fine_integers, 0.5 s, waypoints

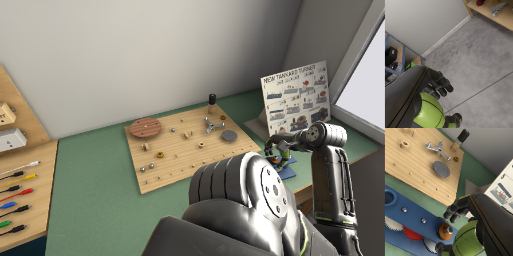R -75 -593 84, -1 0 -100, 58 -81 0, 44, tips 15 17 124, 24 77 126, 6 76 125, -10 41 65, -22 40 58. L 221 533 284, 1 0 -100, -71 -71 -1, 41, tips 15 -19 124, 21 -75 125, 4 -75 125, -13 -75 121, -28 -76 109. Base. Head -70 40. Camera 46 -79 596, 26 -72 -64, -94 -34 0
-7549,-59318,8430,-29911,-9594,197,4420,1487,1727,12432,2395,7658,12559,642,7635,12523,-985,4083,6480,-2191,3966,5804,22120,53315,28415,-28964,11994,-61,4052,1519,-1910,12412,2078,-7456,12524,391,-7467,12472,-1266,-7478,12142,-2801,-7648,10903,0,0,0,-12199,6979

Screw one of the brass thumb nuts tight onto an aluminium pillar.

-1641,-58209,11289,-29843,-9898,207,4422,1492,1704,12430,2394,7722,12560,645,7718,12518,-985,3983,6564,-2118,3920,5915,22113,53319,28418,-28956,11990,-59,4039,1517,-1917,12413,2112,-7483,12497,388,-7470,12468,-1247,-7459,12111,-2794,-7652,10900,-9,-8,0,-12193,6979
